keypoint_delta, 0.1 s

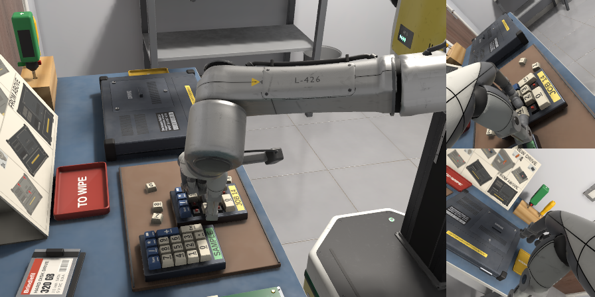R -5 312 1164, 0 100 0, -97 0 -23, 104, tips 9 -10 133, 25 112 135, 7 113 135, -11 113 131. L -16 533 651, 0 100 0, 26 0 -96, 4, tips 17 -37 122, 19 -65 124, 7 -49 68, -12 -46 60. Camera 569, 1 54 84, 100 -2 0

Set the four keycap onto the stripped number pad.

R500500500500500500500500500 L500501500501500496499500505t500501500i500499500m500500500r500500500
